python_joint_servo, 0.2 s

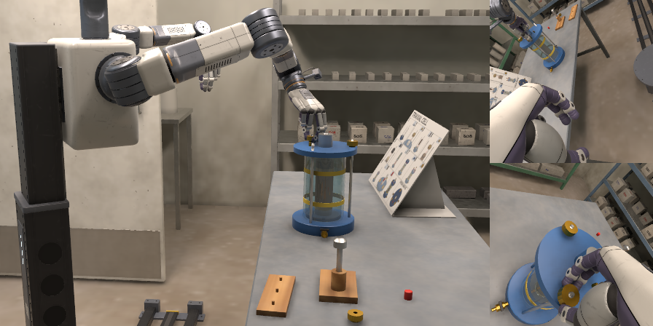R joints 111 16 -123 78 92 -97 138, 616 -178 249, 0 0 -100, 11 -99 0, 21, tips 13 29 124, 24 65 125, 6 66 125, -10 43 56, -22 42 51. L joints 110 53 -114 45 140 -102 -101, 565 457 332, 0 0 -100, 11 99 0, 39, tips 15 -20 125, 23 -73 125, 7 -74 125, -10 -40 66, -21 -39 59. Torso joints 734. Base. Camera -369 -1624 577, 46 86 -23, 88 -47 0
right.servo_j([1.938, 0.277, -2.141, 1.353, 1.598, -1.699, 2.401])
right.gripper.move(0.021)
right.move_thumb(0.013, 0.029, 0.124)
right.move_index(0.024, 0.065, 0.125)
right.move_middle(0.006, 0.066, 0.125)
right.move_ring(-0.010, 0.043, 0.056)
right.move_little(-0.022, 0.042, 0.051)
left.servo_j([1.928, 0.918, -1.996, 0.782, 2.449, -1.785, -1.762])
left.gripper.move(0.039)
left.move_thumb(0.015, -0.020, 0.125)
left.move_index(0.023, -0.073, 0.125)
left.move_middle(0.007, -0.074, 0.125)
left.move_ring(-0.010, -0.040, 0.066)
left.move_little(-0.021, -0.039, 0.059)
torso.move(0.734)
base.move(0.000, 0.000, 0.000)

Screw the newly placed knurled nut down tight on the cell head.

right.servo_j([1.924, 0.261, -2.136, 1.309, 1.632, -1.735, 2.452])
right.gripper.move(0.007)
right.move_thumb(0.023, 0.050, 0.117)
right.move_index(0.022, 0.056, 0.122)
right.move_middle(0.006, 0.054, 0.121)
right.move_ring(-0.010, 0.044, 0.055)
right.move_little(-0.021, 0.041, 0.052)
left.servo_j([1.929, 0.919, -1.996, 0.785, 2.448, -1.784, -1.761])
left.move_index(0.023, -0.074, 0.125)
left.move_little(-0.021, -0.039, 0.058)
